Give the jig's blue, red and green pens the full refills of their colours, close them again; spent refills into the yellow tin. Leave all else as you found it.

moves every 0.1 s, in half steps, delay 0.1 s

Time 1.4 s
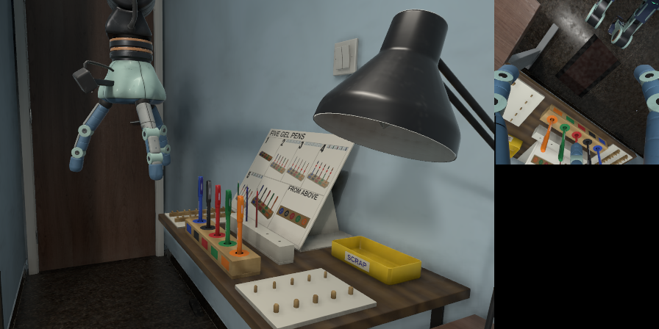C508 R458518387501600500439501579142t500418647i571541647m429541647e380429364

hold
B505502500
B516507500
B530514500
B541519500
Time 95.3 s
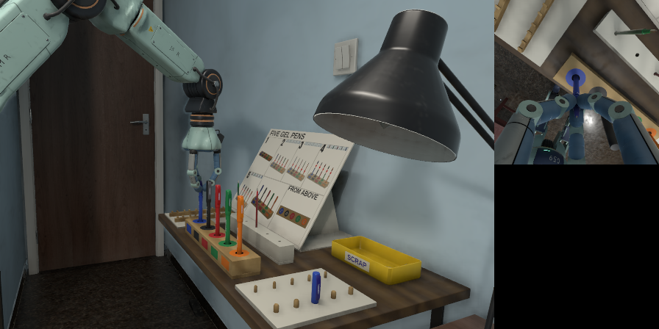C508 R474544479500600500549500413004t500491646i508504646m490505647e422449419

R499498498499608498500
R500498500500608500500
R500498500500584500500
R500498500500540500500
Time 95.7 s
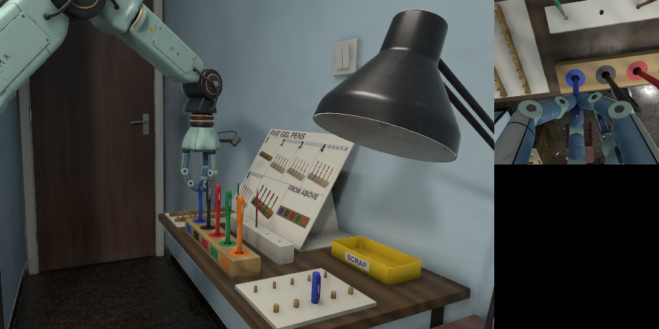C508 R474544479500600500469500405004t500491646i508505646m490505647e422449419

hold
Rt500508496i487497493m513492492
Rt500506497i489498495m511493494
hold
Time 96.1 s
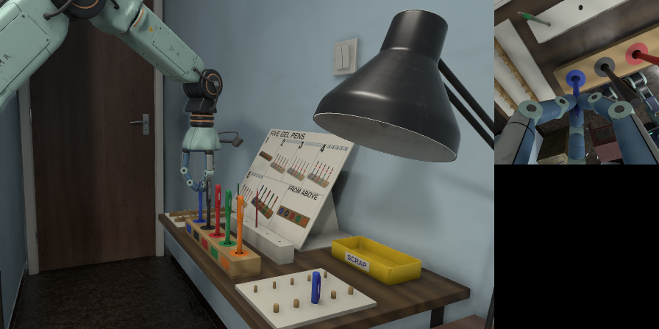C508 R474544479500600500453500412004t500491646i508505646m490505647e422449419

Ri489498495m512492493
hold
hold
R499498498t500503498i494498497m507496496
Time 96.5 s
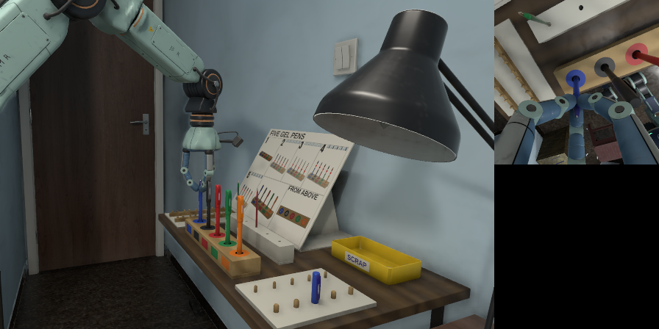C508 R474544479500600500453500412004t500491646i508505647m490505647e422449419

Rt500501500i499500500m501500500
Rt500498500i502501500m498501500
R500498500t500496500i503502500m497502500
Rt500496499i504502499m497502499
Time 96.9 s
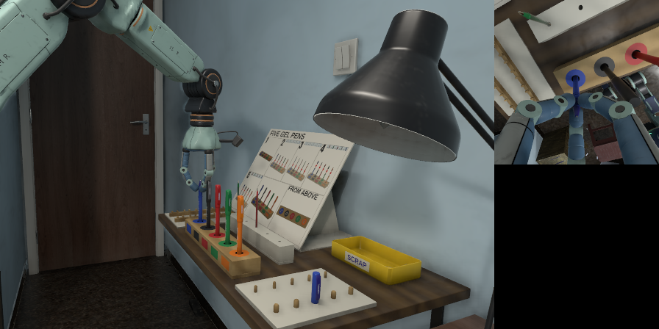C508 R474544479500600500453500412008t500488647i509506647m488506647e422449418

Ri503502500
Rt500498500i503502500
Ri502501500
R500500500500480500500
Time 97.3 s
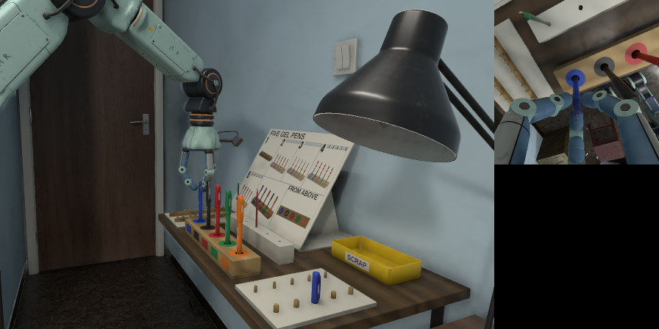C508 R474544479500600500453500412015t500485646i513508647m486508647e422448418

R500500500500436500500
R500500500500404500500m501500500
R500500500500394500500
R500500500500392500500
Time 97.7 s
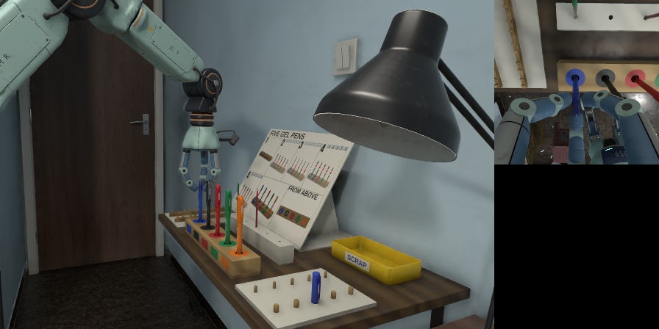C508 R474544479500600500504500400016t500485646i514508646m486508647e422449419

R500500500500392500500
R500500500503392501500
R500500500503390501500
R500500500500392500500
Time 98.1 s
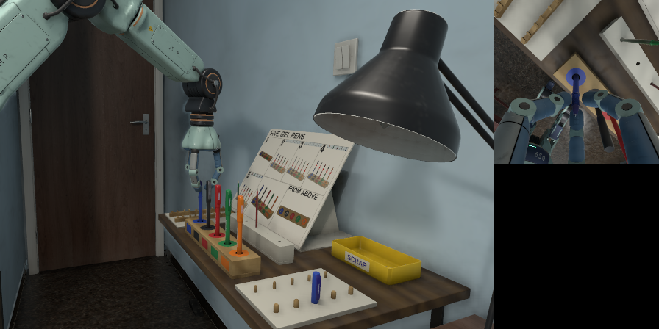C508 R474544479500600500577500436015t500485646i514508646m486508647e422449419

R500500500500394500500
R500500500500392500500
R500500500500392500500
R500500500500390500500
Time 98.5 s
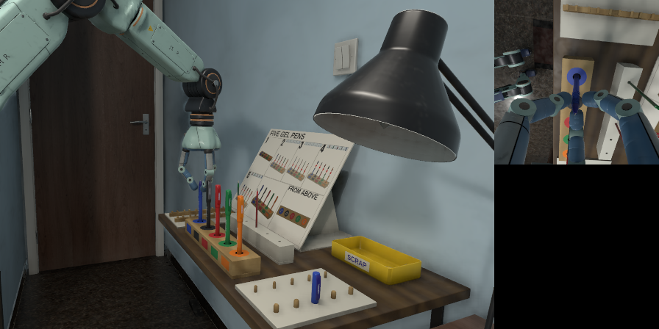C508 R473544479500600500599500513015t500485646i514508646m486508647e422449419

R500500500501392502500
R500500500501392502500
R500500500500392500500
R500500500502392499500
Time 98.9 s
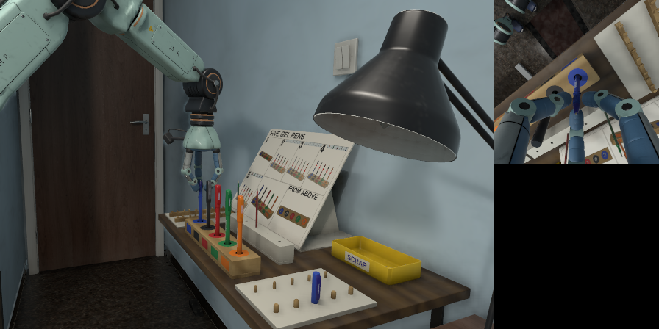C508 R473544479500600500558500582015t500485646i514508646m486508647e422449419

R500500500502392499500
R500500500500392500500
R500500500500392500500
R500500500500392500500
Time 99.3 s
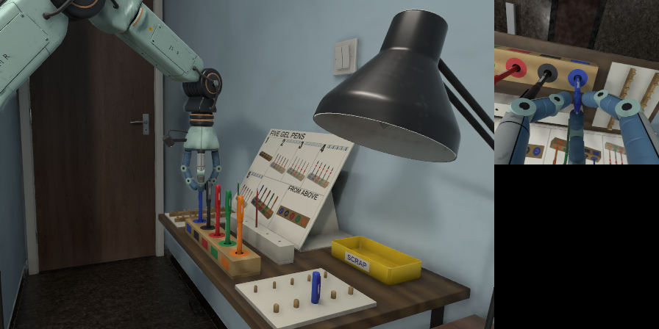C508 R473544479500600500479500598015t500485646i514508646m486508647e422449419

R500500500500390500500
R500500500500394500500
R500500500500392500500
R500500500500392500500
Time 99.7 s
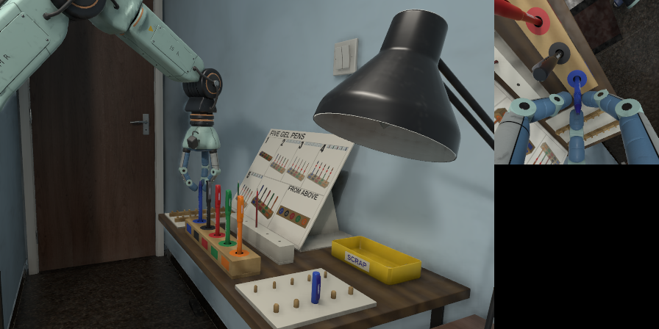C508 R473544479500600500409500541015t500485646i514508646m486508647e422449419

R500500500501392502500
R500500500501392502500
R500500500502392499500
R500500500502412499500t500504500i496497500m504498500
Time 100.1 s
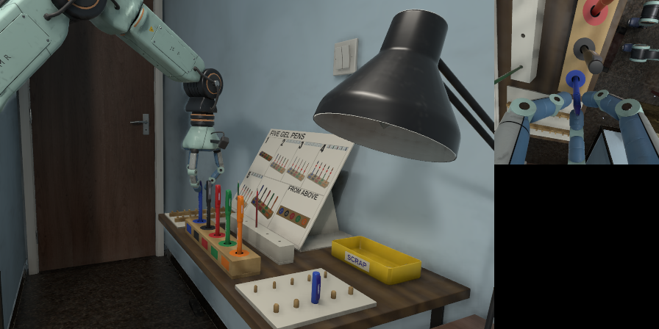C508 R473544479500600500404499471015t500485646i514508646m486508647e422449419

R500500500500456500500
R500500500500488500500t500504500m504497500
Rt500504500i496497500m501500500
Rt500504500i496498500
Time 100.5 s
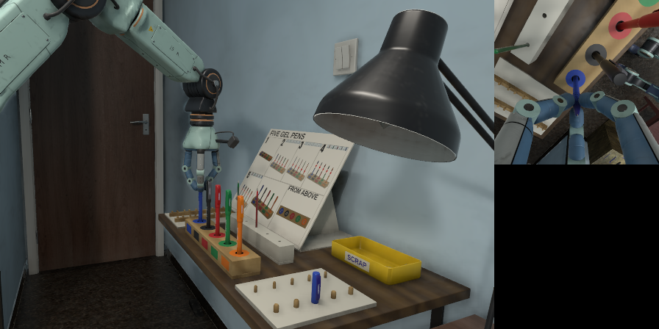C508 R473544479500600500417500443008t500489646i510506647m489506647e422449419

Rt500501500i498499499m503498499
Rt500504498i494497496m508495496
Rt500506496i490494493m512492493
R500500500500520500500t500507496i491495494m511493494
R500500500500562500500m510494494
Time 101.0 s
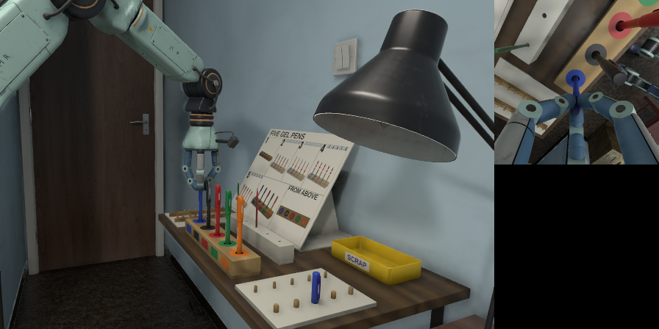C508 R473544479500600500416500446005t500490646i509505646m490505647e422449419

R500500500500594500500
R500500500500604500500t500508496i490494494m511494494
R502500499498604501500t500509495i489493493m512494493
R502500499498604501500i488493492m513493492
